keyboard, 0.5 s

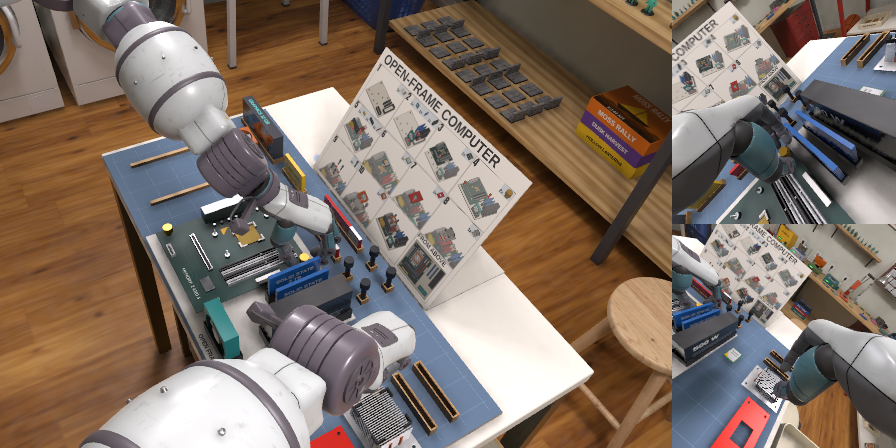R 100 743 384, 0 100 0, 73 0 68, 10, tips 21 36 154, 24 79 154, 9 54 93. L 10 876 694, 0 100 0, -98 0 -18, 26, tips 24 -36 153, 34 -82 154, 9 -83 154. Camera 926, 6 75 66, 100 -8 0

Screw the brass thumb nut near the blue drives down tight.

R> w1 x1 L> d1 r7 w1 x2 thumb -1 0 0 index -1 1 1 middle 0 4 0
